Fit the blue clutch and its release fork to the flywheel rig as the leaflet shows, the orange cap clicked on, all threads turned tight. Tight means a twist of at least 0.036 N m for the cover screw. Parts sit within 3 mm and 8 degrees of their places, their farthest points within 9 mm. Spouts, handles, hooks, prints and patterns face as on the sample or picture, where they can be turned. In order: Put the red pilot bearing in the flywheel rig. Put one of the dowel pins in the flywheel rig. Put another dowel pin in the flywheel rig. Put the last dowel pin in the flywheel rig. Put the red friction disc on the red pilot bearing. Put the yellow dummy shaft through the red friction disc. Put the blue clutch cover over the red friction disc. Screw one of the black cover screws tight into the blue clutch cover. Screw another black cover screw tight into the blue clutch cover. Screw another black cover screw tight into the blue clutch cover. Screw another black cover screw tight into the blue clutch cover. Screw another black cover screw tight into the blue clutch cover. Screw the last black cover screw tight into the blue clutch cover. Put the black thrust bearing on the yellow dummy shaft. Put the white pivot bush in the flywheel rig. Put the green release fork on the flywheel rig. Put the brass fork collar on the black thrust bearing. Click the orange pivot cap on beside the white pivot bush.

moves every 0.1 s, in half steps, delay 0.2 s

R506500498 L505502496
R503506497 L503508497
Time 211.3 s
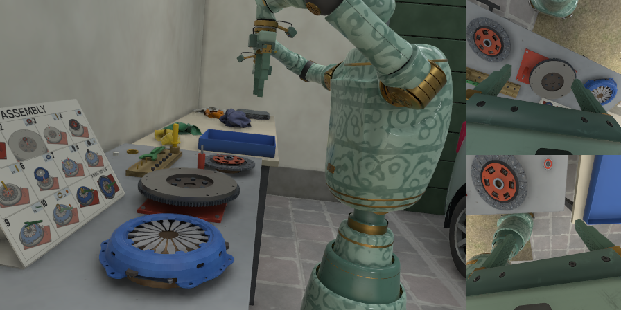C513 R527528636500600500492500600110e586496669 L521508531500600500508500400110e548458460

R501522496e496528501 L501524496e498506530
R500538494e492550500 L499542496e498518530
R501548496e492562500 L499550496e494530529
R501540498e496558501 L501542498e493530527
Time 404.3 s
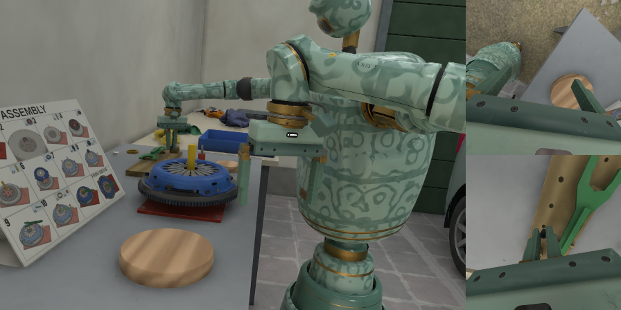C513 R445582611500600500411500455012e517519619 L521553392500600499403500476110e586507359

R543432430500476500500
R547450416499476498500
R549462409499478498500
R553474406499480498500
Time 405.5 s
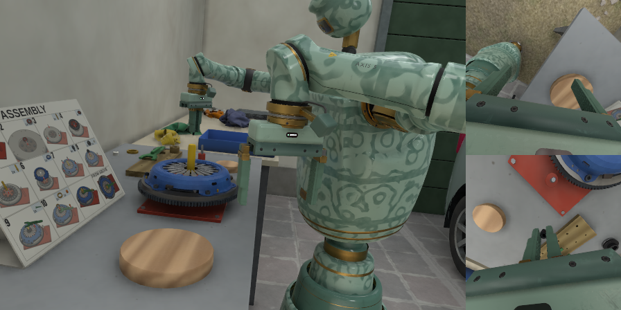C513 R473557559499600500438500421012e513512616 L521553392500600499403499476110e586507359

R556488401499482498500
R556490401499482498500
R556490401498482501500
R554492404498482501500
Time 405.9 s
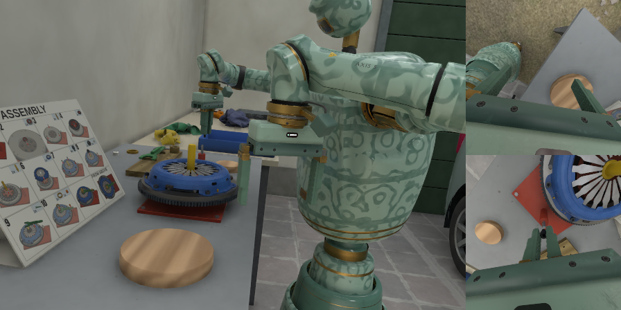C513 R484555538500600501449501414012e501509605 L521553392500600499403500476110e586507359

R554494404499480498500
R556504401499478498500
R554516404498478499500
R550536411498476499500
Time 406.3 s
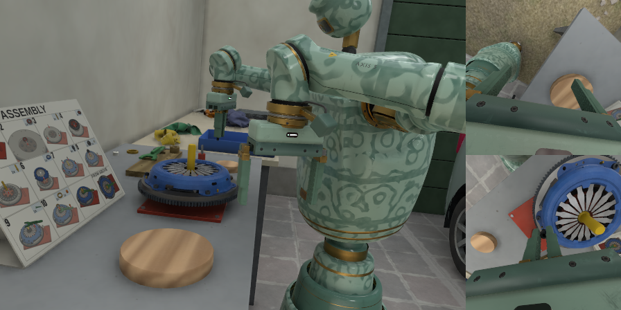C513 R495553518500600501462501408012e490506586 L521553392500600499403499476110e586507359

R543554422498476499500
R530572444498478501500
R518578466498482501500e496570462
R508564485498488501500
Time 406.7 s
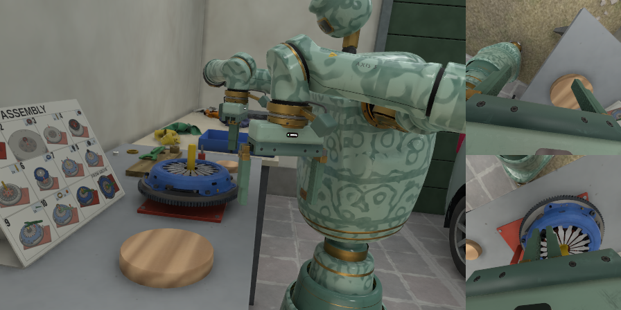C513 R504561500500600501478501403012e484512568 L521553392500600499403500476110e586507359

R503544497
R500522500
R500508500
hold
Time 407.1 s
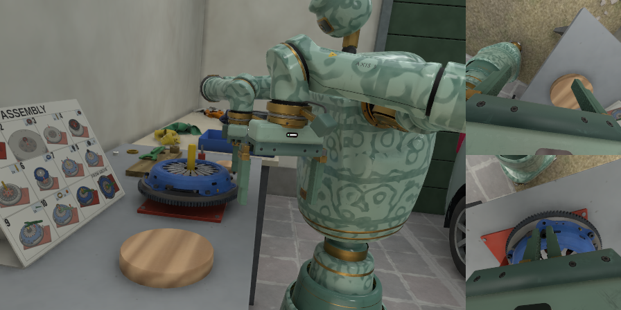C513 R506572498500600500485500401012e484522566 L521553392500600499403500476110e586507359

hold
R502512499
R502524499
R502526499
R502524499
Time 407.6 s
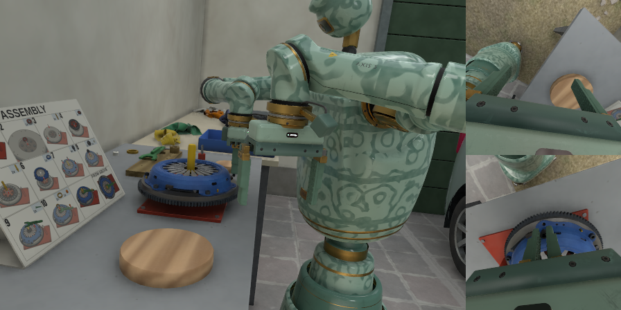C513 R506574497500600500485500401012e485523566 L521553392500600499403499476110e586507359

R500520500
R501518502
R501516502
R502512499
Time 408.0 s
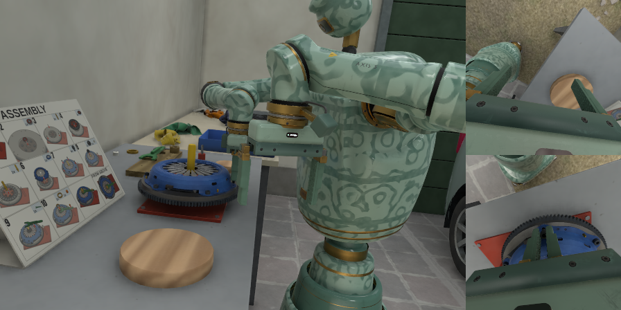C513 R506578497500600500485500401012e485527566 L521553392500600499403499476110e586507359

R500508500
hold
hold
hold
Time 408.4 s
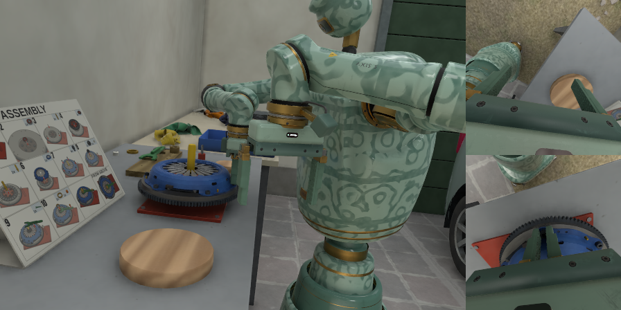C513 R506580497500600500485500401012e486528566 L521553392500600500403499476110e586507359

R501500502500500500510
R501500502500500500504
R507502496
R518504484
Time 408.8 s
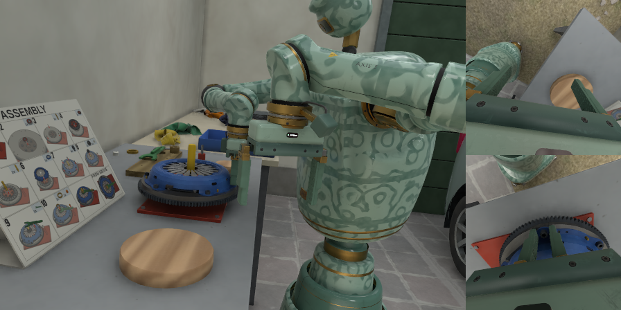C513 R506580498500600500485500401017e486528566 L521553392500600499403499476110e586507359

R522504490
R517502510
R500502521
R482502516
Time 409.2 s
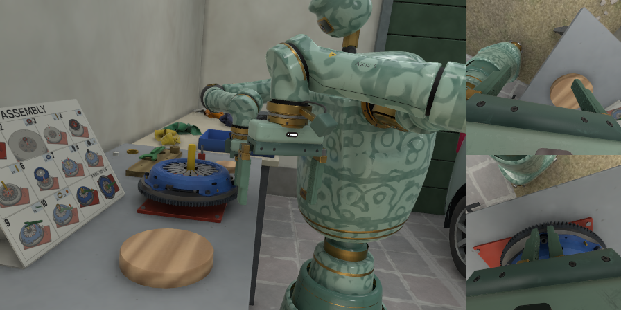C513 R509581497500600500485500401016e485528564 L521553392500600500403500476110e586507359

R475502501
R474502489
R494502485
R518502483e497506474
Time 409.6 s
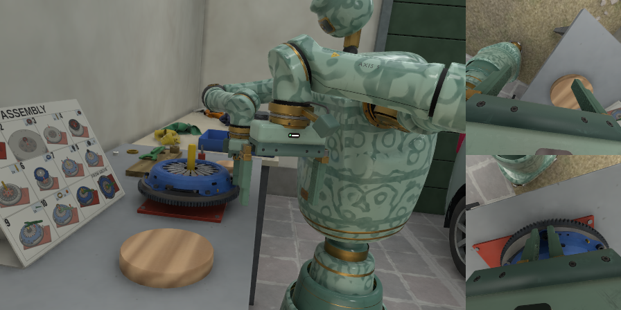C513 R506581497500600500485500401016e486528566 L521553392500600500403500476110e586507359

R527502492e499504488
R518502512
R500502521
R482502517
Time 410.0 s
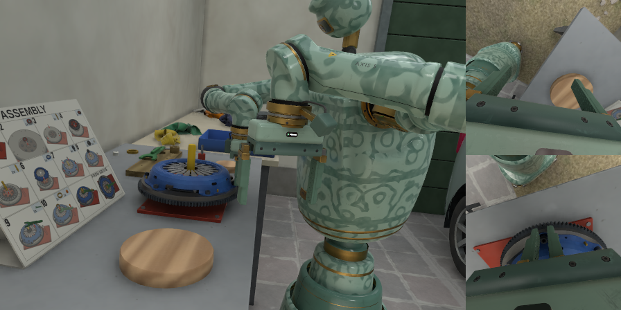C513 R509581497500600500485500401016e485528564 L521553392500600500403499476110e586507359

R475502501
R474502489
R496502485
R520502484
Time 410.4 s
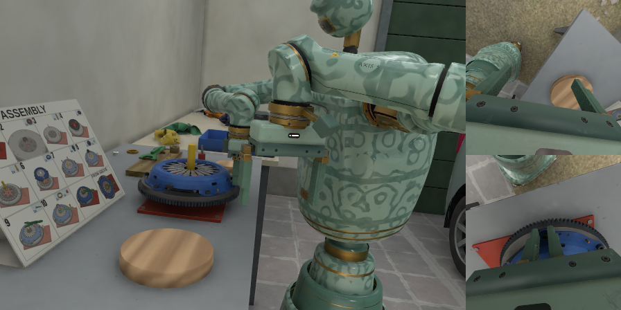C513 R506581497500600500485500401016e486529566 L521553392500600500403500476110e586507359

R525502493
R518502512
R502502520
R482502517
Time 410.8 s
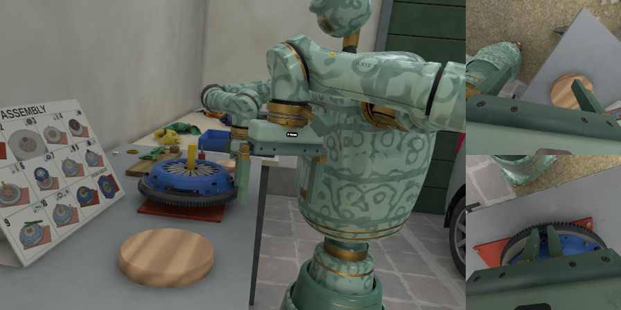C513 R509581497500600500485500401016e485528564 L521553392500600500403500476110e586507359

R475502501
R473502487501502502500
R494502485
R518502484
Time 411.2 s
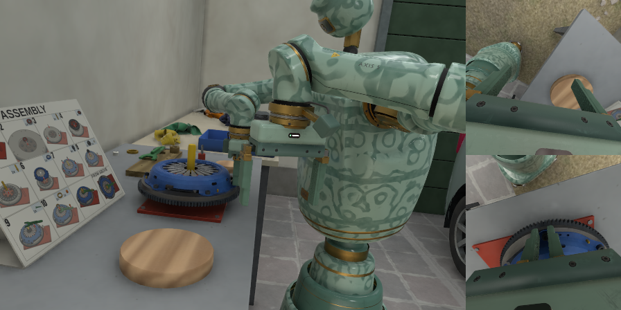C513 R506581497501600500485500401016e486528566 L521553392500600500403499476110e586507359

R527502492
R518502512
R502502520
R482502517e505506524
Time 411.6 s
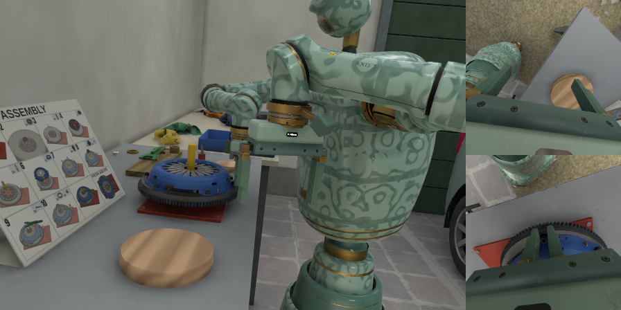C513 R509581497500600500484500401016e485528565 L521553392500600500403500476110e586507359

R475502501
R473504487
R494504485
R518502484
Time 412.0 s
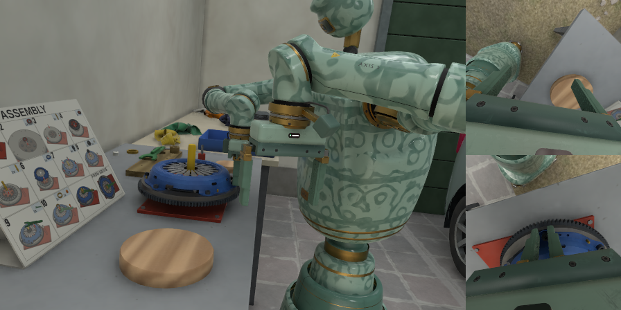C513 R506581497501600500485500401016e486529566 L521553392500600500403499476110e586507359

R527500492
R520500511
R502502520
R482502516
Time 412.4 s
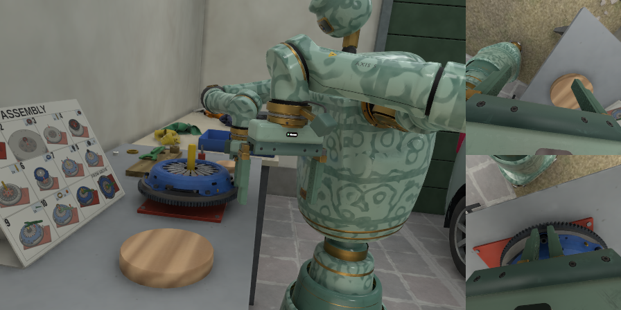C513 R509581497500600500484500401016e485529565 L521553392500600500403499476110e586507359

R475502501
R474502489
R494502485
R518502483
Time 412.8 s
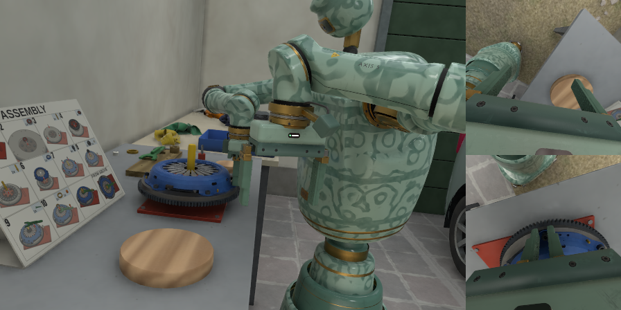C513 R506581497501600500484500401016e486529566 L521553392500600500403500476110e586507359

R525502493
R520502511
R502502520
R482502516
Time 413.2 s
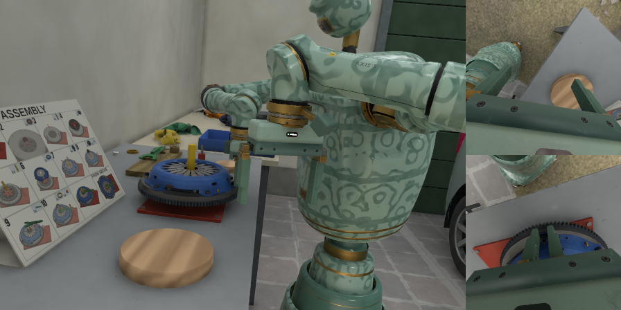C513 R509581497500600500484500401016e485528565 L521553392500600500403500476110e586507359

R475502501
R474502489
R496502485
R518502484
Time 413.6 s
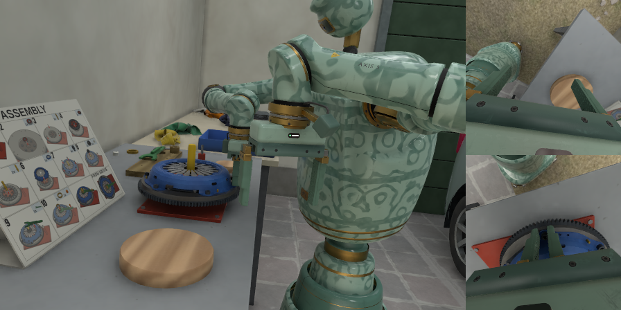C513 R506581497501600500484500401016e486529566 L521553392500600499403500476110e586507359

R525502493e499504488
R520500511
R502500520
R482502516
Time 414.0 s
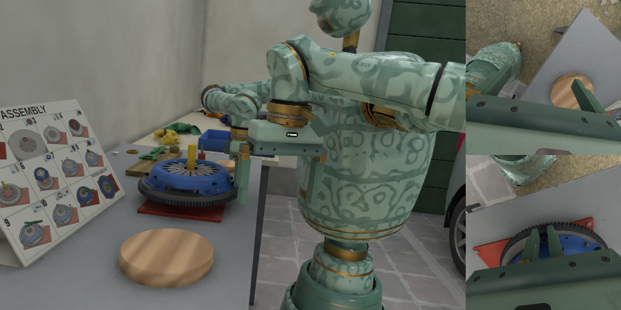C513 R509581497500600500484500401016e486529565 L521553392500600500403500476110e586507359

R475504501
R474502489
R494502485
R517502485
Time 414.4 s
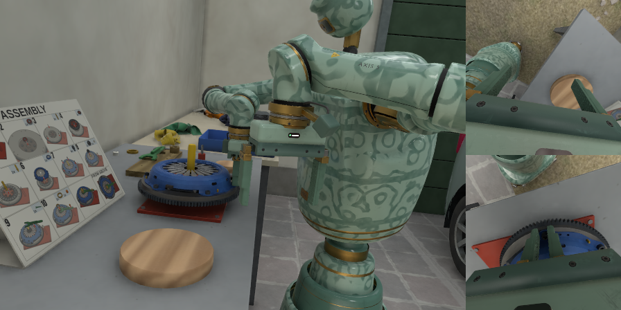C513 R506581497501600500484500401016e486529566 L521553392500600500403499476110e586507359

R524502495
R515502510
R500502516
R485502514
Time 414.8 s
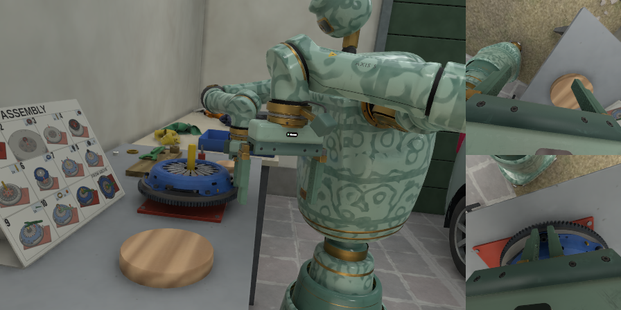C513 R509581497500600500484500401016e485529565 L521553392500600500403500476110e586507359

R480502503
R483502492
R500502484
R515502486
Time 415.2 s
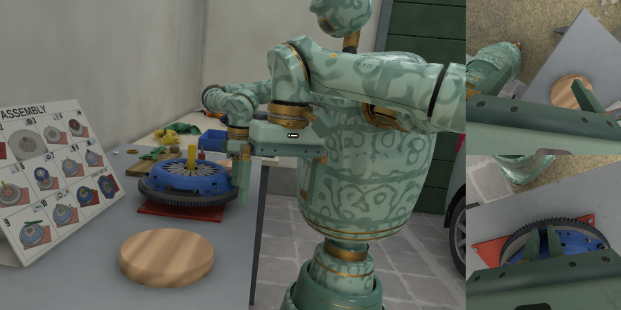C513 R506581497501600500484500401016e486529566 L521553392500600499403499476110e586507359

R520502497
R515502510
R502500516
R487502514
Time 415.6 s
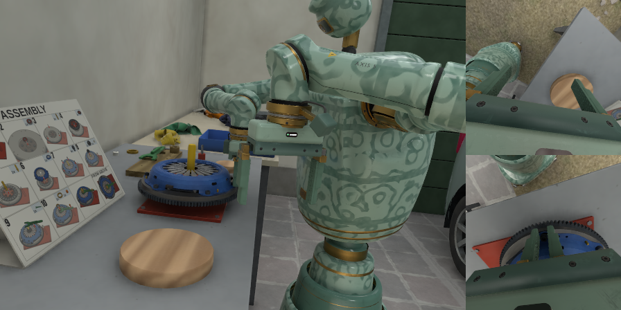C513 R509581497500600500484500401016e485528565 L521553392500600500403500476110e586507359

R482502509
R486502508
hold
hold
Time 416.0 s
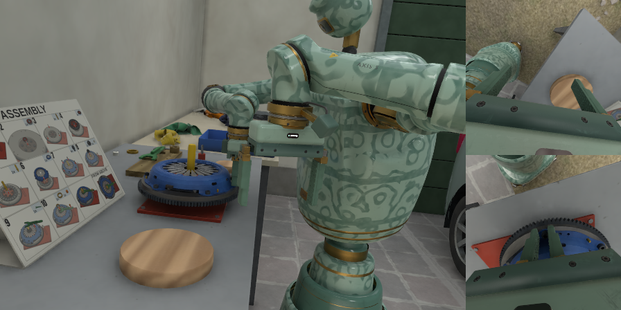C513 R506581498501600499485499401017e486529568 L521553391500600500403500476110e586507359

hold
hold
hold
hold
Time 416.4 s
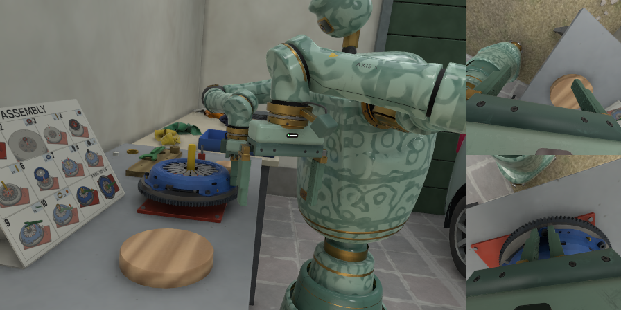C513 R506581498500600499484499401017e486529568 L521553391500600500403500476110e586507359

hold
R506498500
R509496495502502499483
R507496496
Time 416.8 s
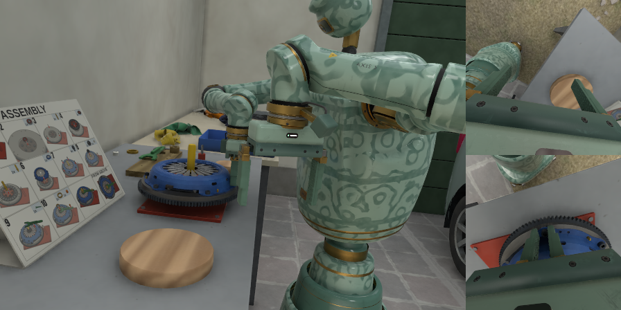C513 R506581498500600499484499401016e486529567 L521553392500600500403500476110e586507359

R503500497
hold
R504500501500502500500
R504500499500510500500e499500498
R504500499500518500500
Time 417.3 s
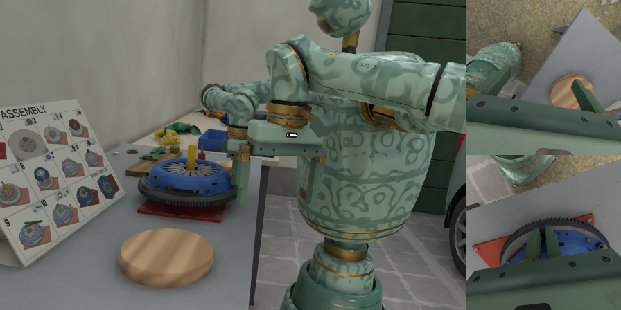C513 R507581497500600500483500401011e485528566 L521553392500600499403500476110e586507359

R504500499500522500500
R504500499500520500500
R504500499500516500500
R504500499500514500500
